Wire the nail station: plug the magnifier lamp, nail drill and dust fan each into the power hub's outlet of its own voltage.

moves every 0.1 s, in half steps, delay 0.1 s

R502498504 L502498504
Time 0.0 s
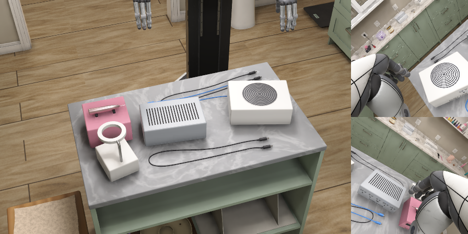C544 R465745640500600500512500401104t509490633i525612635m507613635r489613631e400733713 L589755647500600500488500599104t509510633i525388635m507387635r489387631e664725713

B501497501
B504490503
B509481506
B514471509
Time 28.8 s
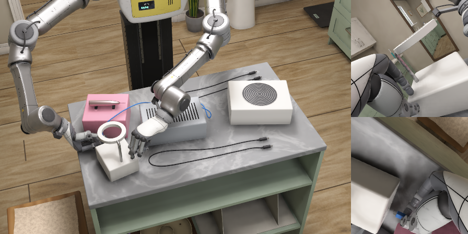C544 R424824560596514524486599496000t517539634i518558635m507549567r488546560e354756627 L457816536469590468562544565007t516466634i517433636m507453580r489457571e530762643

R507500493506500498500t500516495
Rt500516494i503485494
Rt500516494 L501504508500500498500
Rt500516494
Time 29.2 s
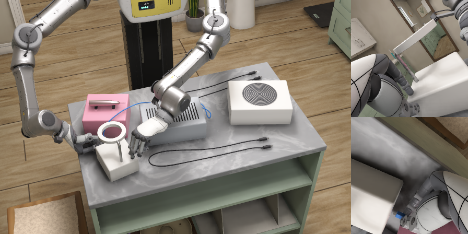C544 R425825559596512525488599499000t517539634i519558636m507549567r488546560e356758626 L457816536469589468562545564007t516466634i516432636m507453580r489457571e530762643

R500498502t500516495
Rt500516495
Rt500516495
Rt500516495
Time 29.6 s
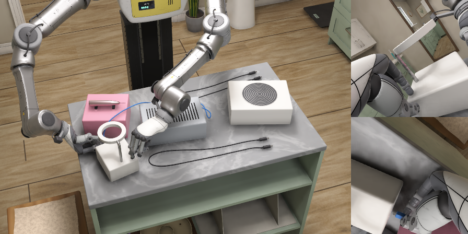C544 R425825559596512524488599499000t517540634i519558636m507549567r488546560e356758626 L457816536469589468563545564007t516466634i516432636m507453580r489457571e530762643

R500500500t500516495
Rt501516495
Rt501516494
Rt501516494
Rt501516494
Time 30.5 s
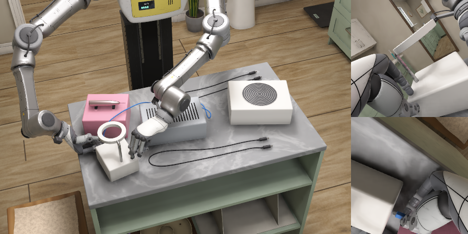C544 R425825559596512525488599500000t517540635i519558636m507549567r488546560e356758626 L457816536469589468562545564007t516466634i516433635m507453580r489457571e530762643

R502498500504500500500t501516494
R502500500504498500500t501516494 L500510506
R502500500504498500500t501516495 Li500502499
R504498500504498500500t501516495
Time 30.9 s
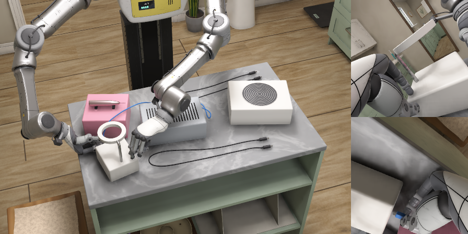C544 R425825559596511526488599503000t517540634i519558636m507549567r488546560e358759625 L457816536469589467562545564007t516466634i516432635m507453580r489457571e530762643

Rt501516495
R502498502504498500500t502516494
R502498500t502516494 Li500502500
R504498498504500500500t502516494
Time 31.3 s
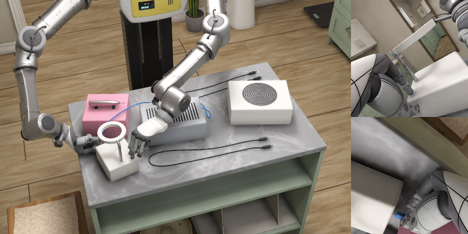C544 R425825559596510527488599505000t517540634i519558636m507549567r488546560e359760624 L457816536469589467562545564007t516466634i516432635m507453580r489457571e530762643

R506498496
R505498494
R505498494t502517494i502483493 Li500503500
Rt503521492i503480491
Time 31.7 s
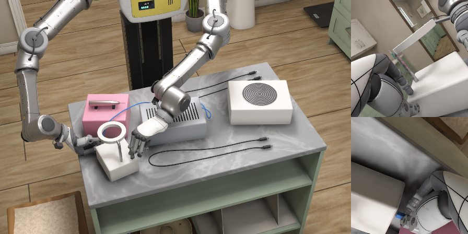C544 R426825558596509527488599507000t517540634i519558636m507549567r488546560e361761623 L457816536469589467562545564007t516466634i516432635m507453580r489457571e530762643

Rt503524491i503476489
Rt503527488i505474487
Rt504531486i506470484
R506500496t504533484i506468482
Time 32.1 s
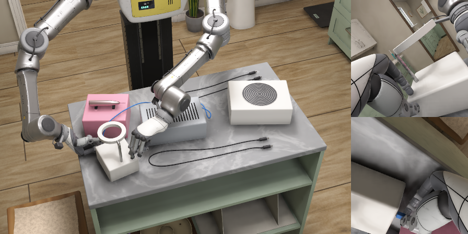C544 R426824558596509527488599507000t517540634i518558635m507549567r488546560e361761623 L457816536469589467562545564007t516466634i516432636m507453580r489457571e530762643

R505500492t504532484
R507498489t504532484
R509498489t504532485
R511498489t504532485
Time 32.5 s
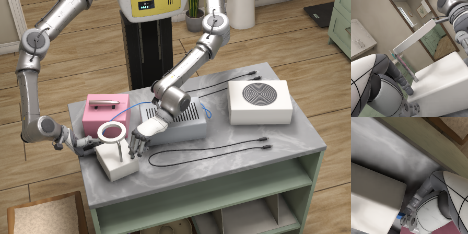C544 R426825557596509527488599507000t517541634i518558635m507549567r488546560e363762622 L457816536469589467562545564007t516466634i516432636m507453580r489457571e530762643

Rt504532485
Rt504532485 Li500504500
Rt504532485
Rt504532485 Li500504499
R506498498t504532485
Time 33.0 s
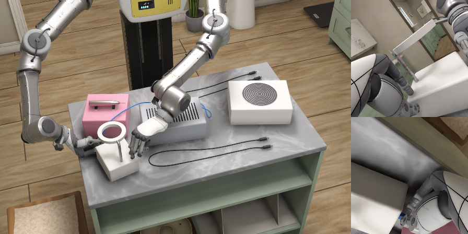C544 R426825556596510527488599507000t517541634i518558635m507549567r488546560e364762622 L457816536469589467562545564007t516466634i516433636m507453580r489457571e530762643

R506498500t504532485
R504498502t504532485
R502498504t504532485i506468482
R502498504t504532485
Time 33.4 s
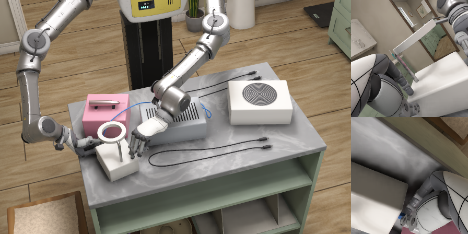C544 R426825557596509527488599507000t517541634i518558635m507549567r488546560e363762622 L457816536469589467562545564007t516466634i516433636m507453580r489457571e530762643

R502498504t504532485
Rt504532485
Rt504528487i506472485
Rt503520492i504479490m500500499r500501500 L500498506500500500500
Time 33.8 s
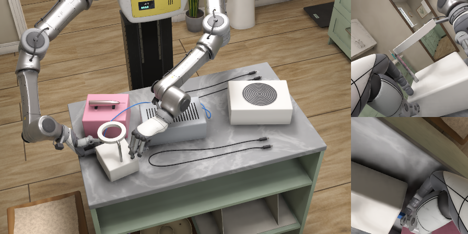C544 R426824557596509527488599506000t517541634i518558635m507549567r488546560e362761622 L457816536469589467562545564007t516466634i516433636m507453580r489457571e530762643

Rt502515495i503485494 Li500503499
Rt502515495
Rt502516495
Rt502516495m500500501r500499500
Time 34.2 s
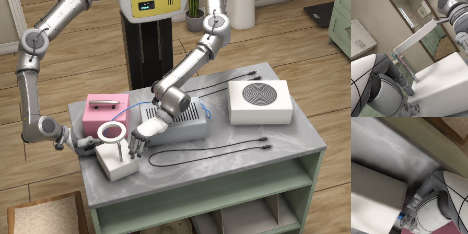C544 R426825557596509527488599507000t517540634i519558636m507549567r488547560e362761623 L457816536468589467562545564006t516466634i517434635m507453580r489457571e530762643

L501496508i500501499
hold
hold
Li500499501
Rt502510497i501490496 Lt499503500i499496501
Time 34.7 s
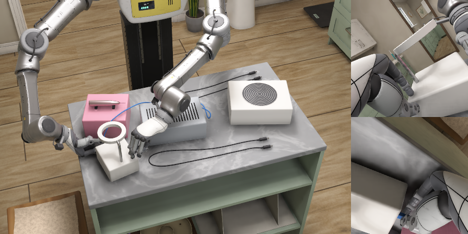C544 R426825557596509527488599507000t517540634i519558636m507549568r488546560e362761623 L457816535469589468562545564006t516466634i517435634m507453580r489457571e530762643

R502498502t500502499i500497499 Li499495501
Rt500499500i500501500
R504498502
Rt500499500i500501500
hold
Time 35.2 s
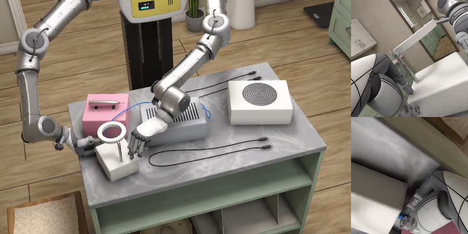C544 R426825557596509527488599507000t516538634i519560636m507549568r488546560e362761623 L457816535469589468562545564011t515469634i516431635m507453580r489457571e530762643

R496496504t500497500i500503500 L503494510
R484494505 L503488512502500498500
R472484504 L507476515
R464460505t500501500i499502500m500499505r500498505 L512450521
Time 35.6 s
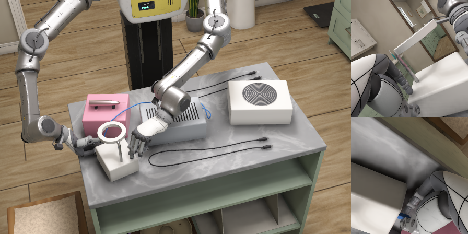C544 R424824557596509527488599507004t516535634i519563636m507549568r488546560e361760623 L457815536469590468563544564011t515469634i516431635m507453580r489457571e532760642

R468436505t500501500i498502500m500499506r501497507 L520426526
R482418505m500500506r501497507 L523416532
R496418504m500500503r501499506 L523424530
R502434502m499500502r500500505 L516442525500500502500
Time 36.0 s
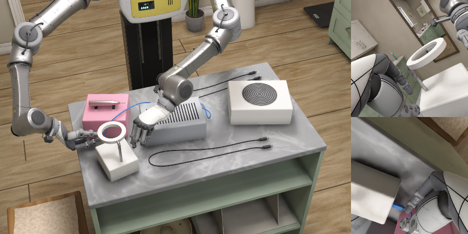C544 R419814557596510526488599507004t516536634i518565636m507548573r489543566e356754625 L460803539470590468563544564011t515469634i516431635m507453580r489457571e541755643

R500458502m499500502 L509462517
Rm500500502 L503482510
R500494502m500500502
Rm500500502
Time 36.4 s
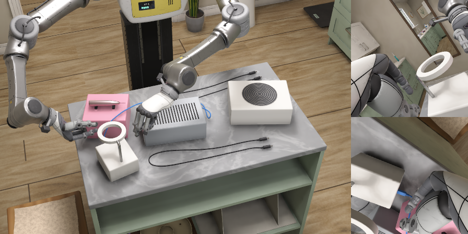C544 R419804557596510527488599507004t516536634i517565636m507548576r489543571e355749626 L462794542470590468563544564011t515469634i516431635m507453580r489457571e547751644

R502496504m500500502
Rm500500502
Rm500500502
R502496504 L503498508
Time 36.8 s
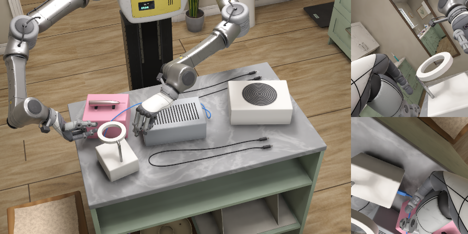C544 R419804557596509527488599507004t516536634i517565636m507548578r489543571e355749626 L462794542469590468563544564011t515469634i516431635m507453580r489457571e547751644

R502496506m500499501 L505498510
L505498510
hold
hold
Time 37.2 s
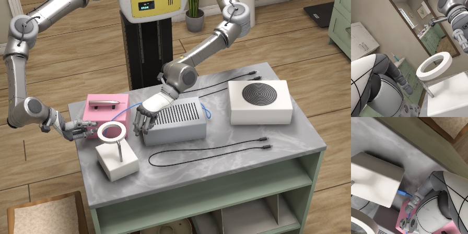C544 R419804557596509527488599507004t516536634i517565636m507547580r489543571e354749626 L463795542469590468563544564011t515469634i516431635m507453580r489457571e548752644

hold
Rt500498501i499504501
Rt497486502i498517502
Rt495470502i498533501
Rt494461498i500538498
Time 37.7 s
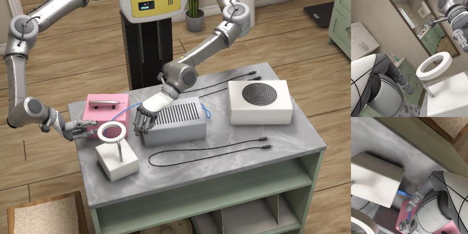C544 R419804557596509527488599507026t514522637i516582638m507547580r489543571e355749626 L463795542469590468563544564011t515469634i516431635m507453580r489457571e548752644

Rt495468496i501530496
Rt497481496
hold
hold
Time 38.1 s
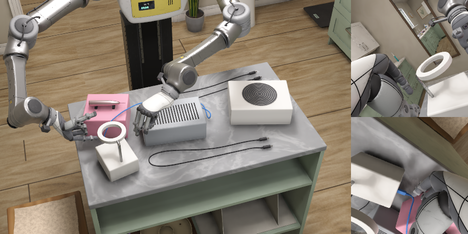C544 R419804557596509527488599507072t509491633i516611634m507547580r489543571e355749626 L463795542469590468563544564011t515469634i516431635m507453580r489457571e548752644

hold
R502482504t501505501i500494501 L505494508t500497500i500502500
R502462504t501508501i500491501 L507488509500502500500t500495499i500503499
R502434506498500502500i500492501 L513480513502504500500t501490498i501509498m500500497r500499498e504466498
R507416507497500506500t501505500i500494500 L517474517502506500500t500498500i500501500m499500500r500499500e508458497
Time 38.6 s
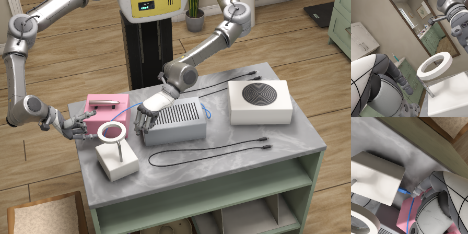C544 R419801557596509527488599507066t509494634i517606635m507547580r489543571e354747626 L463794542469590469563544564008t516467634i516432635m507453580r489457571e549751644

R511414515491500517500t501504500i500495500e491436509 L526468520502506500500t500495499i501504499m500500499r500500499e518454501
R518430523486502527500t501504500i500495500e491426513 L530466526504510500500t499504501i499496501m500500502r500501501e522458504
R522454526483502532500t501505500i500495500 L539464531506512498500m500500501
R522478528481502532500t501505500i500495499 L543470537508514497500r500500501
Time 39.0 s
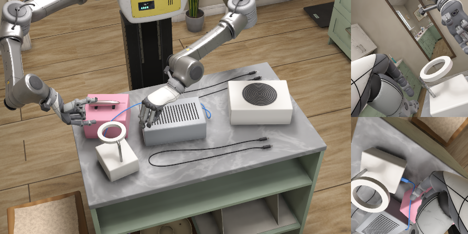C544 R421786559594521525478597501056t510501634i517599635m507547580r489543571e350734630 L468788545468590472566543562001t517462633i517436634m507453579r489456571e554742645

R522490528481502534500t501505500i500495497 L547476536508516497500
R522492526481502534500t501505499i500494495 L551484538508518497500t500501500
R524492528481502534500t501505498i499495495 L553486538508518497500
R525492530479504532500t501505495i499495495 L553486536508518497500
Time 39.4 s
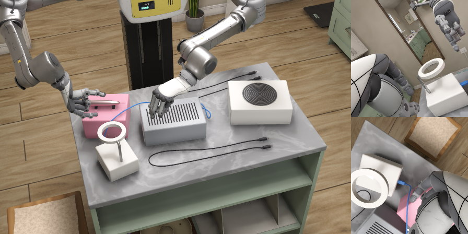C544 R425784564587545519456589489046t511507634i517591632m507547580r489543571e349724633 L477784552467592479573539556006t516466634i517433635m507453580r489457571e563741648

R525492530479504532500t501504495i500496495 L551486536508518497500
R524492528479504532500t501504495i500496495 L551486536508518497500e521506510
R524492528479502532500t501504495i500496496 L551488536508518497500
R527494530479502532500t501505495i500495498 L553486536508518495500
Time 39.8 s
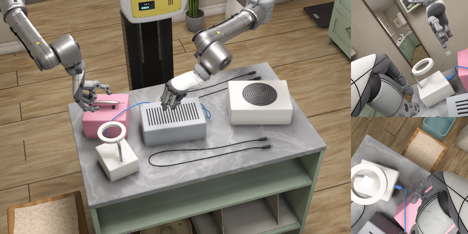C544 R430784569573568506435572477035t513514627i516584625m507547580r489543571e350715635 L489781560466593488581535547007t516466634i517433635m507453580r489457572e571743653

R527494530479504532500t501504496i501495499e535462483 L553488536508518495500
R527494530479504532500i501495500 L553486536508518495500
R525496530476504530500t501502499i501495500 L553488536508516495500
R527498530476504530500t500503499i500495500 L553488536508516495500
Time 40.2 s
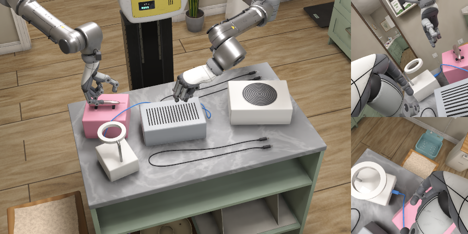C544 R434783574557582492421552468028t514518623i517578623m507547580r489543571e357707632 L499779567468595496587531538007t516466634i517433635m507453580r489457572e576742656

R527496530476504530500t500504500i500495500 L549490534508516495500
R527498530476504530500t501504500i501495500 L545488530508516495500
R525512530476504528500t501504500i501495500 L540492525506512496500
R522524528478504526500t501505500i501495500 L532492521506510498500
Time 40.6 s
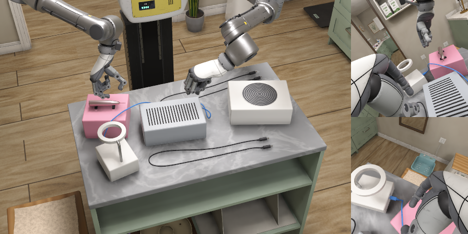C544 R438784579541588478412532464021t515522622i518572624m507547580r489543571e364703629 L508777573471596503591527531007t516466634i517433635m507453580r489457572e579742657

R518528521484502519500t501505500i500495500e567498466 L521496516504508498500
R513526515489502513500t501505500i500495500e552498476 L515496513502506498500
R505516508t501505500i500495500e531504485 L507496507e494492497
R500506506t501505500i501495500
